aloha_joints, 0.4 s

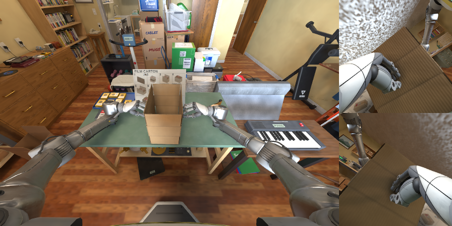R joints 36 37 -48 63 -22 66 69, 625 -91 943, 2 85 -53, 2 53 85, 11, tips 16 38 134, 25 64 136, 7 65 136, -12 64 131. L joints 39 41 -49 60 -24 72 72, 631 140 945, -2 -79 -62, 0 62 -79, 10, tips 16 -38 134, 25 -65 136, 7 -63 136, -11 -65 131. Torso joints 766. Base. Head 0 46. Camera 136 0 1466, 70 0 -72, 0 -100 0
[0.682, 0.719, -0.858, 1.043, -0.425, 1.259, 1.255, 0.10, 0.016, -0.038, 0.134, 0.025, -0.065, 0.136, 0.007, -0.063, 0.136, -0.011, -0.065, 0.131, 0.629, 0.640, -0.830, 1.107, -0.385, 1.159, 1.208, 0.10, 0.016, 0.038, 0.134, 0.025, 0.064, 0.136, 0.007, 0.065, 0.136, -0.012, 0.064, 0.131, 0.766, 0.000, 0.000, 0.000, -0.001, 0.798]

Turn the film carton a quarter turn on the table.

[0.697, 0.702, -0.883, 1.015, -0.436, 1.259, 1.267, 0.18, 0.016, -0.038, 0.134, 0.026, -0.068, 0.136, 0.007, -0.075, 0.139, -0.011, -0.065, 0.131, 0.627, 0.626, -0.842, 1.103, -0.391, 1.139, 1.219, 0.20, 0.016, 0.038, 0.134, 0.026, 0.073, 0.138, 0.007, 0.075, 0.139, -0.012, 0.064, 0.131, 0.765, 0.000, 0.000, 0.000, -0.001, 0.798]
